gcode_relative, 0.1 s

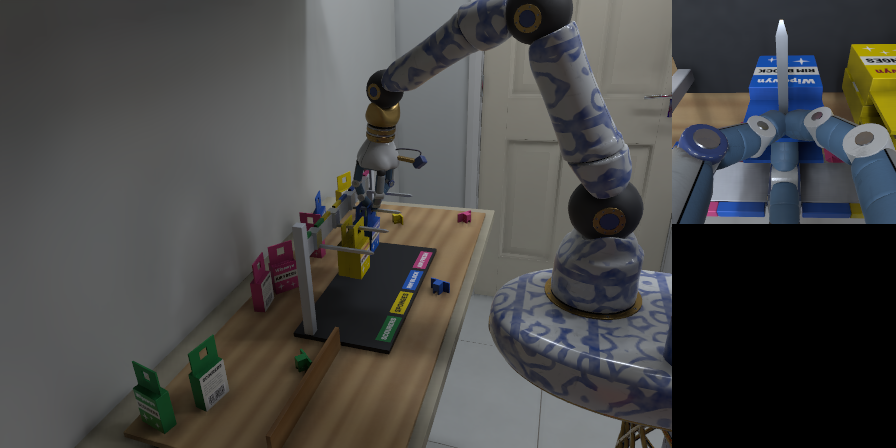R 504 -108 209, 15 -2 -99, 51 86 5, 0, tips 0 -6 146, 6 4 146, -10 6 147. Base. Camera 147 926 673, 36 -83 -42, -93 -37 -7

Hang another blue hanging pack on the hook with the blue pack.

G91 G1 X-0.5 Y-0.1 Z0.3 A0.2 B0.5 C0.0 S0.4
